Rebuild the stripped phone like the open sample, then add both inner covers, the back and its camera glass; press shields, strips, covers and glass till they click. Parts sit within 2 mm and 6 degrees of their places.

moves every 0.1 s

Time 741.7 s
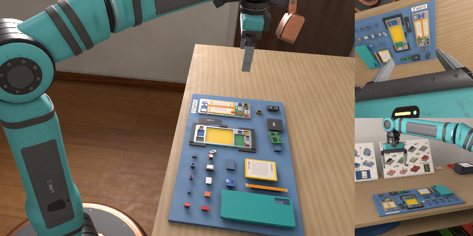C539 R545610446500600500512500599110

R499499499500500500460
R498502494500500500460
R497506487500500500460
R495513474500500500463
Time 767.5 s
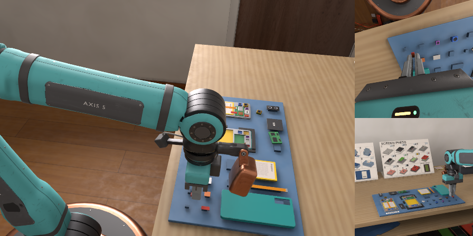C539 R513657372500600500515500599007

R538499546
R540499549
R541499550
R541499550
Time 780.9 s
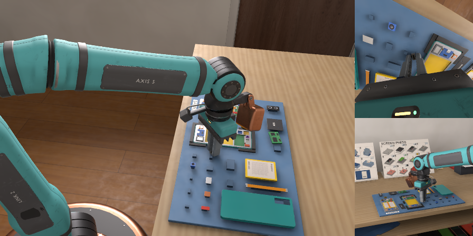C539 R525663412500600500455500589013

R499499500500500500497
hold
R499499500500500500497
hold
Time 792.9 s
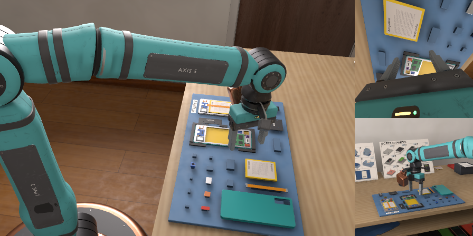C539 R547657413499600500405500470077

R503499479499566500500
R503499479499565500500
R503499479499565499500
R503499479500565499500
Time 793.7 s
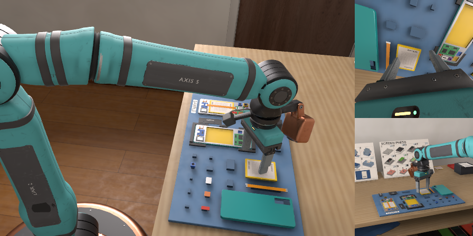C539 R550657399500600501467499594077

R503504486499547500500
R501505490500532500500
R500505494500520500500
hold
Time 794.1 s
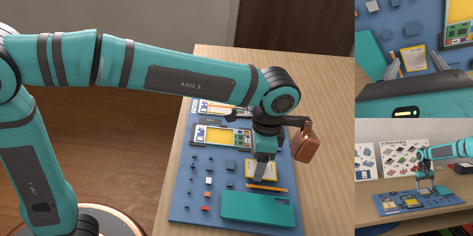C539 R551659395500600500513500599077

R499502499
hold
hold
hold
R500501500500500500497
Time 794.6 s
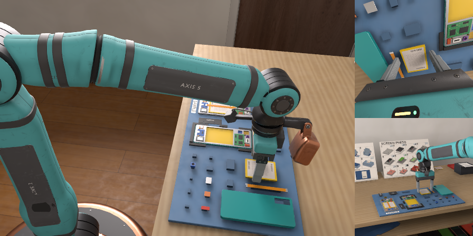C539 R551660395500600500514500599077

R500503500
R499504500
R499503500500500499497
hold
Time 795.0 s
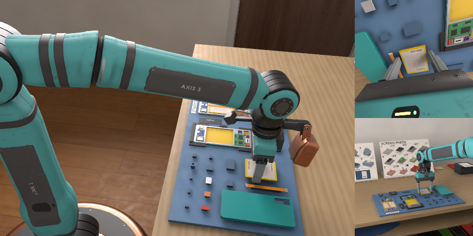C539 R551661395500600500514500599071

R499499500500500500497
hold
R499499500500500500497
hold
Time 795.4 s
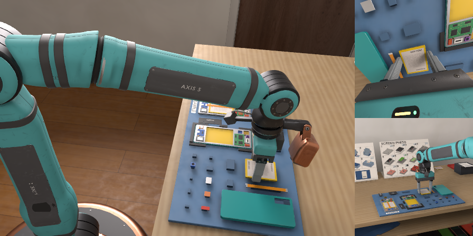C539 R551661395500600500514500599065

R499499499500500500497
hold
R499499500500500500497
R499499500
hold
R499499500
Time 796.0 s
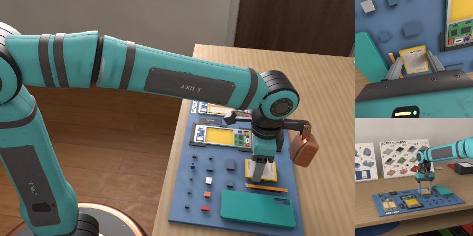C539 R551661395500600500514500599063

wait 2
R499493500
R498489502
R494486507
R488489515
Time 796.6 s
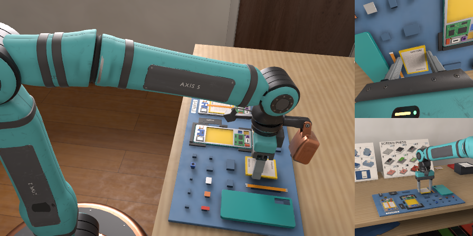C539 R551659395500600500515500599063

R480492527
R473496537
R468498544
R467499546
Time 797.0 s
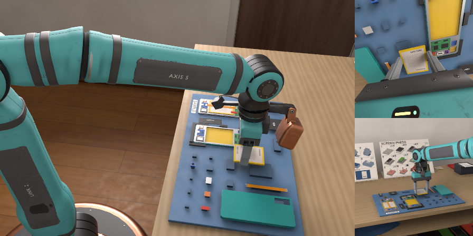C539 R543657406500600500514500599063

R466499547
R466499546
R470502541
R475504533
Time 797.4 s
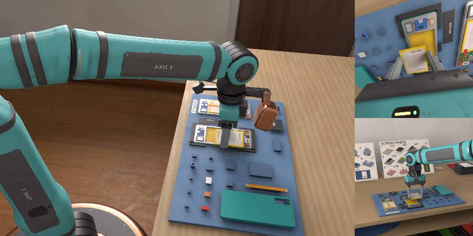C539 R532657422500600499514501599063

R483506523
R489506514
hold
hold
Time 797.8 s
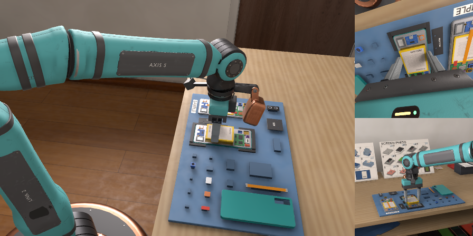C539 R528660428500600500514500599063

R499500500
hold
hold
hold
R499502500
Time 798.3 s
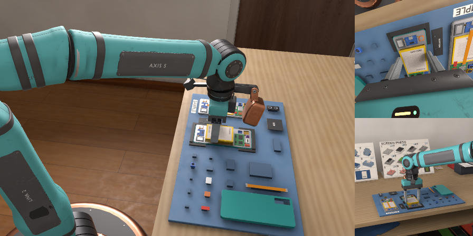C539 R528660428500600500514500599063

R499505499
R499506499
R499505499
hold
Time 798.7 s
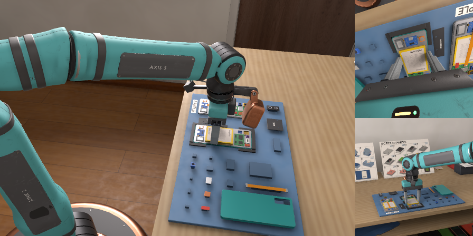C539 R528662428500600500514500599063

R499501500
hold
hold
R499500500500500500504
hold
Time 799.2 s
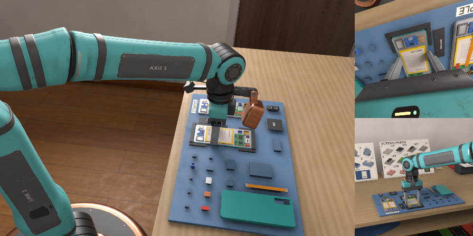C539 R528662428500600500514500599067

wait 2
R499498500
R499495500
R499493500
hold
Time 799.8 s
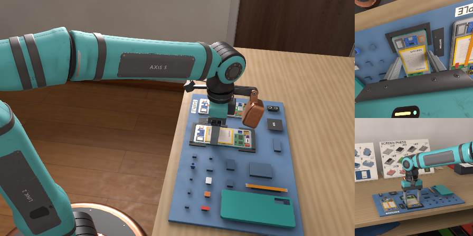C539 R528661428500600500514500599067

hold
hold
hold
R499494499500500500460
R499489498500500500460
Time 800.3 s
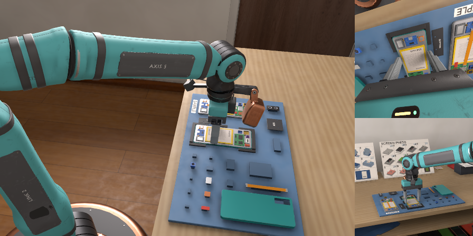C539 R528661428500600500514500599063

R498487491500500500460
R496490480500500500480
R493494464
R491497451
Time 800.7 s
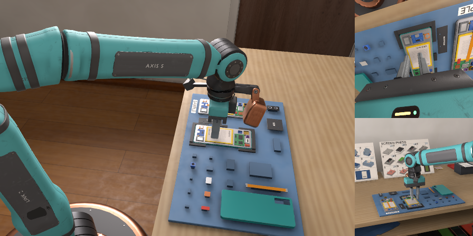C539 R527657424499600500514500599022

R490498443
R490499440
R490499439
R489499439
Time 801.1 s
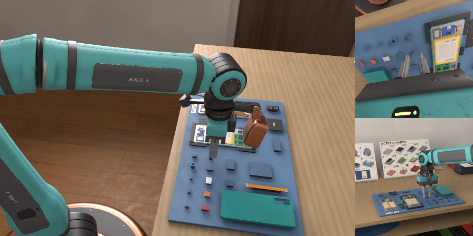C539 R524657403499600501514499599022

R489499439
R489499439
R489499439
R490500440
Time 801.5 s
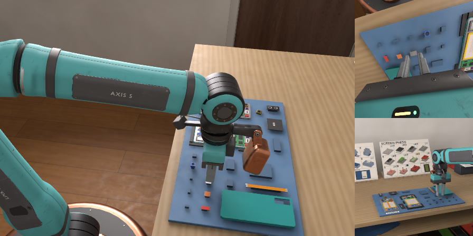C539 R521657383500600501515499599022

R491502447
R492504456
R494506469
R496506481
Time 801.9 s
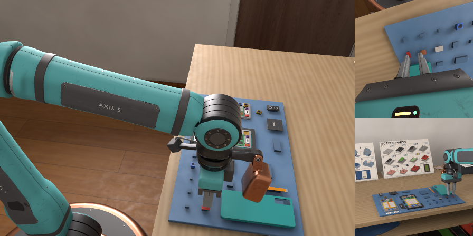C539 R518658368499600501515499599022

R498504491
hold
hold
hold
R499503500500500499497
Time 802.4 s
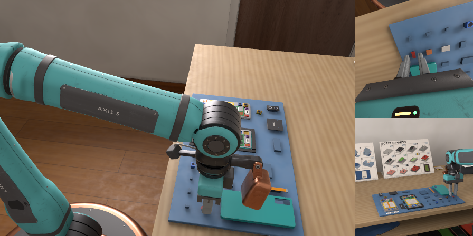C539 R518660365499600500514500599022

R499506500
R499506500500500500497
R499504500
R499502500500500500497
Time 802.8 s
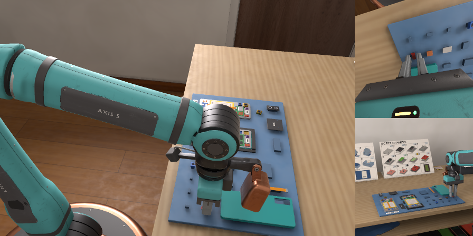C539 R518662365500600500514500599016

hold
R499499500500500500497
hold
R500499500500500500497
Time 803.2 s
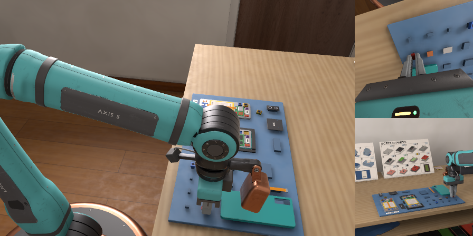C539 R518662365500600500514500599009

hold
R499499500
hold
R499496500
R499491500
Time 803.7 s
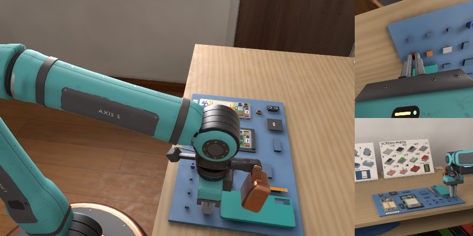C539 R518662365500600500515500599008

R501487505
R504485514
R511488529
R517493545
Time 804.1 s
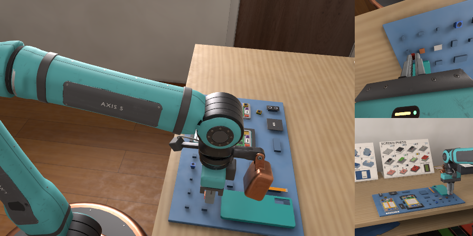C539 R520657370500600500514500599008

R523497556
R525499562
R526499564
R525499565
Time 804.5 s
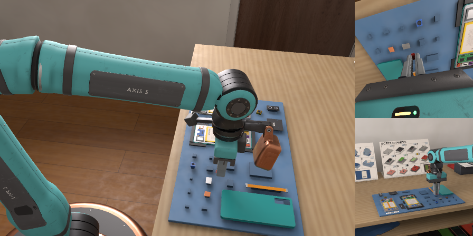C539 R529657391500600499514501599008

R525499566
R526500565
R524501561
R521504553
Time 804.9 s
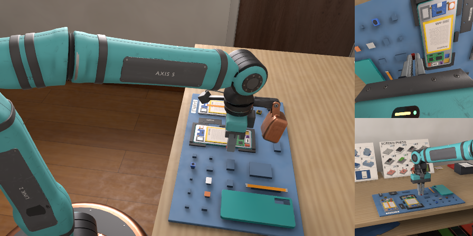C539 R536657409500600499514501599008

R515507540
R510508525
R505506513
hold
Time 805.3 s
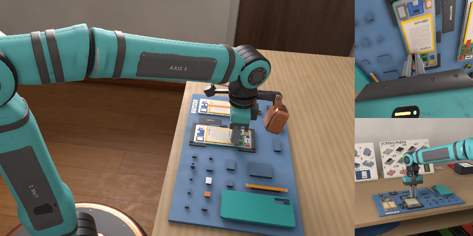C539 R541660421500600500514500599008

R500501502
hold
hold
hold
R499501499
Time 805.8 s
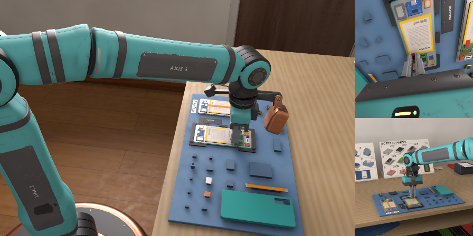C539 R541660421500600500514500599008

R499502499
R499503499
R499503500
hold
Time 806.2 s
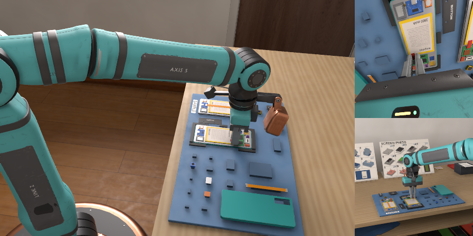C539 R541662421500600500514500599008

hold
hold
hold
R499499499500500500505
hold
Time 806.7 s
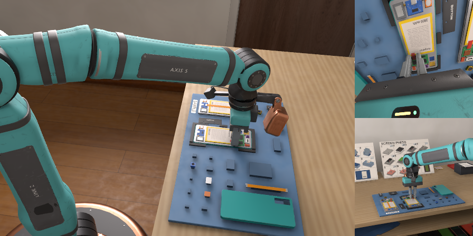C539 R541662421500600500514500599013

hold
hold
R499498500
R499495500
R499494500
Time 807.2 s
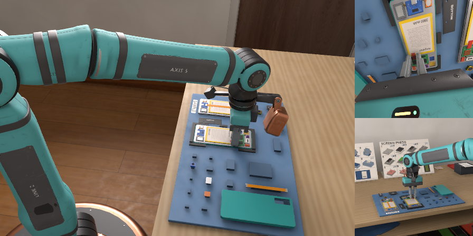C539 R541662421500600500514500599013

hold
hold
hold
R499499499500500500487
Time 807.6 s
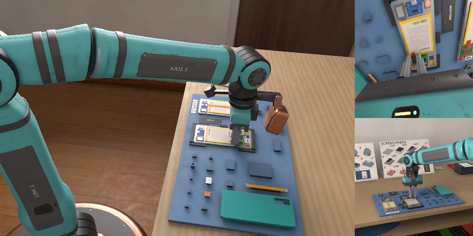C539 R541660421500600500514500599013

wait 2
R499499500
hold
R499500500
R498502500
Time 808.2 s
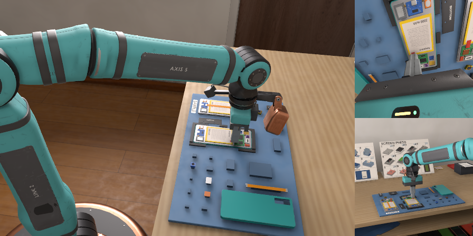C539 R541661421499600500514500599000

R498504500
R499506500
R499506499
R499508499
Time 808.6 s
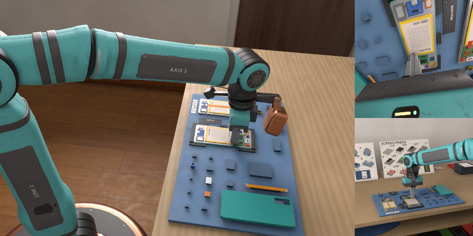C539 R541662421500600500514500599000

R499508499
R499506500500500500500
R499500500
R499494500
R499493500
R499493499
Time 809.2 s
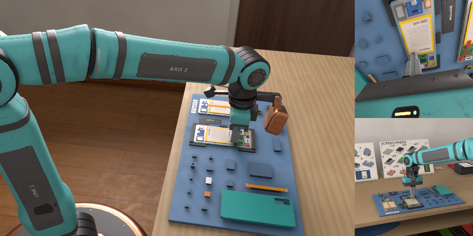C539 R541661421500600500514500599000

hold
hold
hold
R495493492500500500527
R491488483
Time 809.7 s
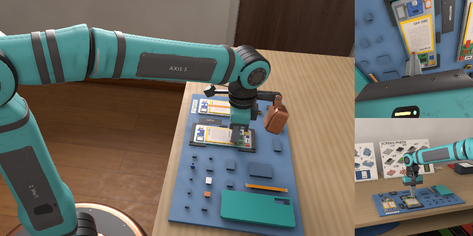C539 R541660420500600500514500599006

R484488469
R479493458
R475497450
R474498448
